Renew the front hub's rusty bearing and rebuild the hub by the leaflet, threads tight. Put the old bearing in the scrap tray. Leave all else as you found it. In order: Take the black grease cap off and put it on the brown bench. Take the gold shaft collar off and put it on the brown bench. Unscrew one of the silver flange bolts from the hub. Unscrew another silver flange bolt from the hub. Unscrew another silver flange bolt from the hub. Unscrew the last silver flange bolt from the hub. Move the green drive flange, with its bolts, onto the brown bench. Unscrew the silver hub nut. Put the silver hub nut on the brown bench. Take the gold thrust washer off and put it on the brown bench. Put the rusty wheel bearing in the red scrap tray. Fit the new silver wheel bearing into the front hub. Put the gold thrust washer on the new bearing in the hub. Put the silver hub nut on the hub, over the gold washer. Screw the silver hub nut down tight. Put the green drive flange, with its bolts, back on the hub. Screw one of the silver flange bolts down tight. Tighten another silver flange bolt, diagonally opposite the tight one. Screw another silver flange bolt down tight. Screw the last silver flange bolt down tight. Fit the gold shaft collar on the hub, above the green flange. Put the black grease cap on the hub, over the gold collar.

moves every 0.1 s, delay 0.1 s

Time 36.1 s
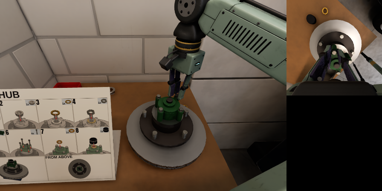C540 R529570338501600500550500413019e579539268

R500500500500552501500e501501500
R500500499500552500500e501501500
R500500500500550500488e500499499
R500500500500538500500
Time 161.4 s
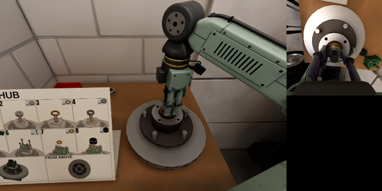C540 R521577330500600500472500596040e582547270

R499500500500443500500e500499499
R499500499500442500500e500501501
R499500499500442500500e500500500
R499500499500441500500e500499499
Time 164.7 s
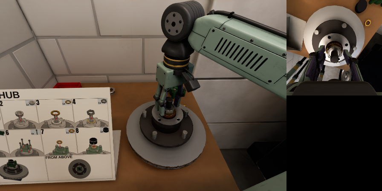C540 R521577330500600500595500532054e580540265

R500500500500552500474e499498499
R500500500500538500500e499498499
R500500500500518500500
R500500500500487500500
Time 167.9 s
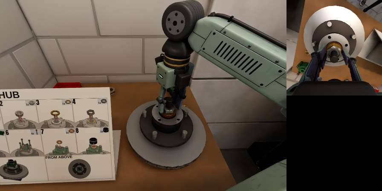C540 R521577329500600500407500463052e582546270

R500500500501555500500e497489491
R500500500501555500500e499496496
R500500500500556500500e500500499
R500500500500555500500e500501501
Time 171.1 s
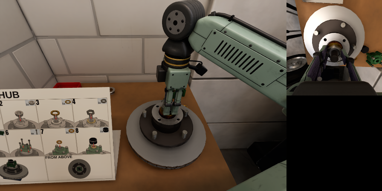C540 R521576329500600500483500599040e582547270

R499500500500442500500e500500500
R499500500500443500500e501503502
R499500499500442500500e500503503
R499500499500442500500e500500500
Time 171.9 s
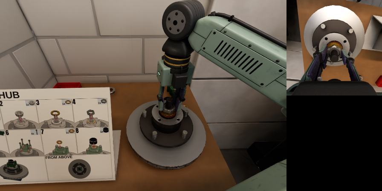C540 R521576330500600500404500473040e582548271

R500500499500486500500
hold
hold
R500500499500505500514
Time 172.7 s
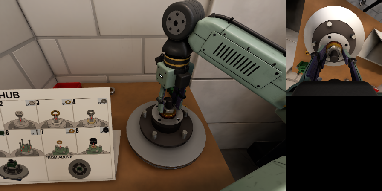C540 R521577329500600500407500463053e582549272

R500500500500556500500e494478483
R500500501501554500500e497490492
R500500501501554500500e500499499
R500500500500555500500e501502501
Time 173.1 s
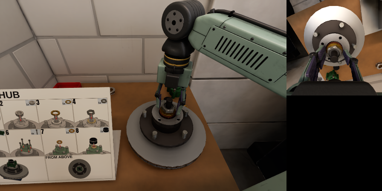C540 R521577329500600500408500540054e580540265

R500500500500555500500e501503502
R500500500500556500500e501502501
R500500500500554500500e500499499
R500499500500555500500e500498498
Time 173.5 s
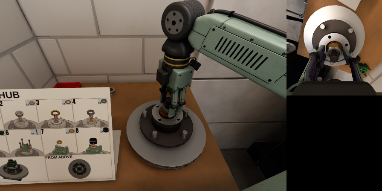C540 R521577330500600500465500594054e580540265

R500500500500555500500e500500499
R500500500500554500500e500500500
R500500500500554500500e500499499
R500500500500555500500e501501501
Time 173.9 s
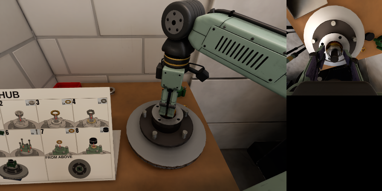C540 R521576329500600500542500591054e580540265

R500500500500554500500e501502501
R500500500500555500500e501503502
R500500500500554500500e501502501
R500500500500555500500e500499499
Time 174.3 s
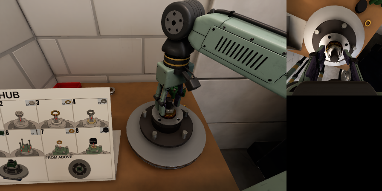C540 R521576329500600500594500533054e580540265

R500500500500553500474e500499498
R500500500500539500500
R500500500500519500500e501503502
R500500500500488500500
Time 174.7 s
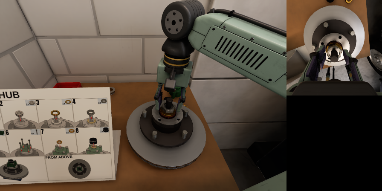C540 R521576329500600500593500463050e580539265

R500500500500461501500
R500500500500448501500e505520514
R500500500500444500500e502508505
R500500500500445500500e500499499
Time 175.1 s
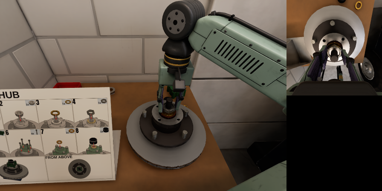C540 R521576329500600500600500504041e582547270

R500500500500444500500e500499499
R500500500500444500500e500500500
R499500500500446500500e500501501
R499500500500445500500e500499499
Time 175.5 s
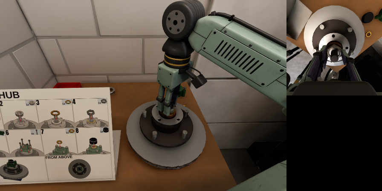C540 R521576329500600500567500574040e582547270

R499500500500446500500e500498499
R499500500500445500500e501501500
R499500500500445500500e500501501
R499500500500444500500e500500500
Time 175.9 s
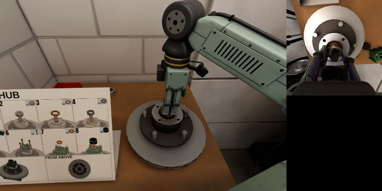C540 R521576330500600500494500600040e582547270

R499500500500445500500e500499499
R499500500500444500500e500500500
R499500499500446500500e500501501
R499500499500446500500e500499499
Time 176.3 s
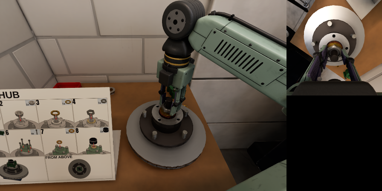C540 R521576330500600500424500565040e582547270

R499500499500448500500e500499499
R500498499500466500500e499495497
R500496499e498491494
Re498492495
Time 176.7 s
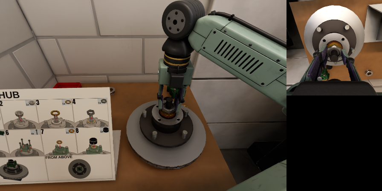C540 R521576329500600500400500503040e582547270

hold
R499499500
hold
R499498500
R500490500
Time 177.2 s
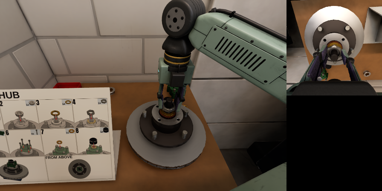C540 R521575329500600500400500502040e581545269

R500480500
R499471500e492485502
R496469503500501500500e489481503
R489474510500505500500e485479509
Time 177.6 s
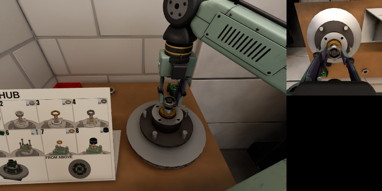C540 R521568330500600500400500502040e579542270

R480486518500510500500e482480516
R471495526500514500500e479481525
R466501530500517500500e479491536
R465506531501518500500e480503543
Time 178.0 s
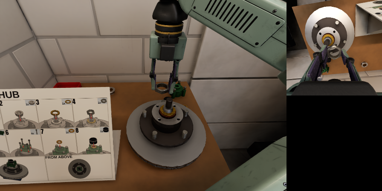C540 R513560337500600499401500515040e572533276

R467511530501519500500e480507540
R469514528501519500500e481506534
R472516525501519500500e483509531
R474521522501519500500
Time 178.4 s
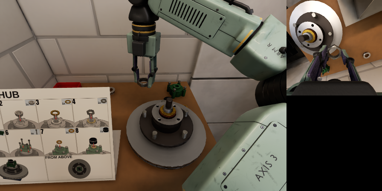C540 R500564349500600499409501540040e563533293

R477526521501519501500
R480529518501519501500e491515521
R483531515501518501500e494520521
R485537513500519500500e495517517
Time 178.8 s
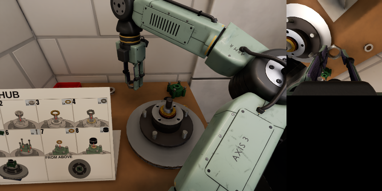C540 R490574358500600500423500564040e557537303

R488538511500519500500e496511511
R491543508501519500500e499511508
R493546506501518500500e502513506
R496551503500519501500e505525509
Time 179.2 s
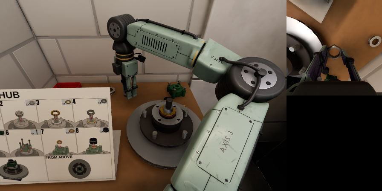C540 R484590363501600500444500583040e555544309

R498551502500518501500e507533510
R500546501500516500500
R500536500500512500500
R500522499501507500500
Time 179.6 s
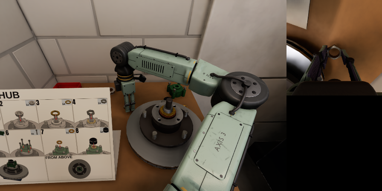C540 R483611364500600499466501594040e557555313

R500511499
R500504500
R500502500500499500514
hold
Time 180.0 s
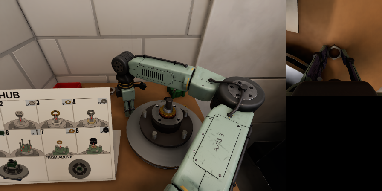C540 R483618364500600500472500596040e558558313

R500502500500500500500
hold
hold
hold
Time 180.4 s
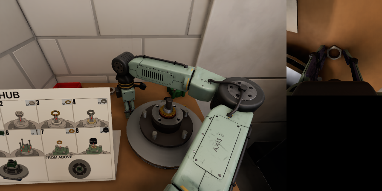C540 R483618364500600500472500596054e558558313

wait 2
R500484500
R500466500500501500509e497482496
R501452500500505500500e495475494
R501446499500509500500e493472493
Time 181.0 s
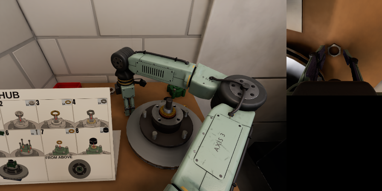C540 R483612364500600500473500596055e558555312

R503443498500512500500e493471491
R506443495500512500500e495471488
R511445490499513500500
R515447486499514500500e504486487
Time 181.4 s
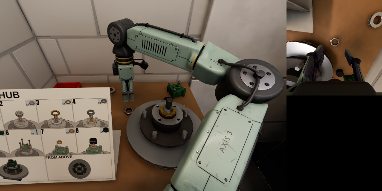C540 R485588363500600501488499599063e556543308

R522452480500516500500e510490483
R528458475500516500500e515487475
R535465470499516500500e520485466
R538474467499515500500e523489461
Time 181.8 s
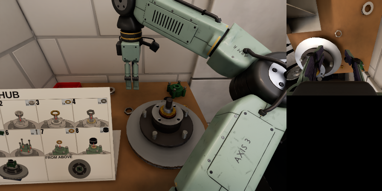C540 R493567354500600501509499600063e560536300

R542483464499515499500e526495457
R542489463499513499500e526500456
R541495464499512500500e526505456
R537502468499510500500e523509461
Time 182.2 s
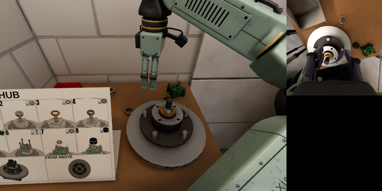C540 R510559340500600501530499595063e570534282

R526511478499507500500e517510471
R516518487499504499500e510505477
R507514494e504501487
Re501499495
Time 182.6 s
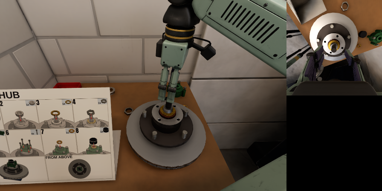C540 R521562330500600501540499592063e577537269

hold
hold
hold
hold
R500511500
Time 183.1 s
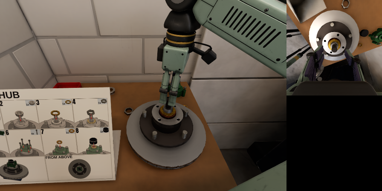C540 R521563329500600500540500592063e578537267

R500522501
R500530501e507512498
R500530500
R500525500
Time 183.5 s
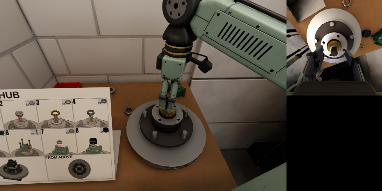C540 R521571330500600500540500592063e579540267

R500519500
R500510500
hold
hold
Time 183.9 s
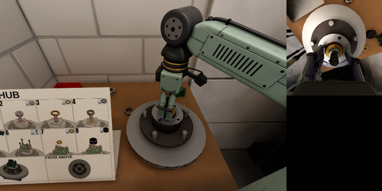C540 R521580330500600500540500592063e581544267

R500499500500500501474
hold
hold
hold
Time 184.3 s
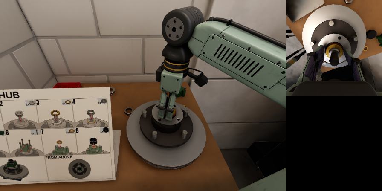C540 R521579329500600500540500592060e582545267

hold
hold
hold
hold
